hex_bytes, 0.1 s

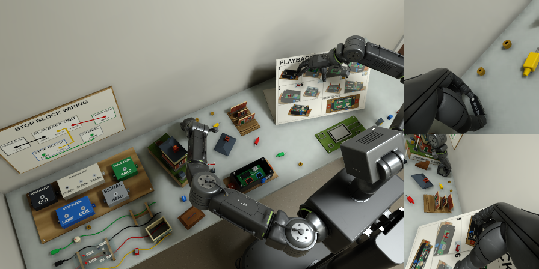R 444 1145 899, 0 100 0, -96 0 28, 81, tips 13 -10 103, 18 89 104, 3 90 105, -11 90 102, -24 88 86. L -17 1394 788, 0 100 0, 35 0 -94, 19, tips 13 -17 104, 13 -60 105, 5 -36 55, -8 -33 50, -18 -33 45. Base. Camera 2256, 2 87 49, 100 -2 0

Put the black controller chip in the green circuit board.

8008008008008008000008008008008008008008008008008008008008008008008068097A0800800800F1A8008008008008008008007F97EC8008008007FE7F97F4800800800
